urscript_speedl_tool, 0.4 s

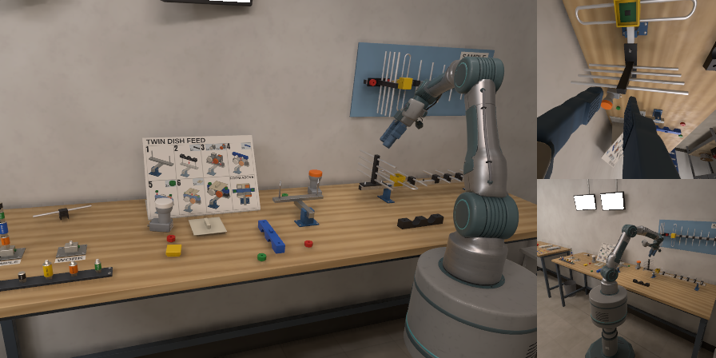R 500 373 1582, -50 87 5, 1 6 -100, 37. Base. Camera 631, 2 33 94, 100 -5 0

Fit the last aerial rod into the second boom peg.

speedl(in_tool([-0.174, 0.082, 0.136, -0.22, -0.04, -0.44]), a=5)
rq_move(149)
set_base([0.000, 0.000, 0.000])
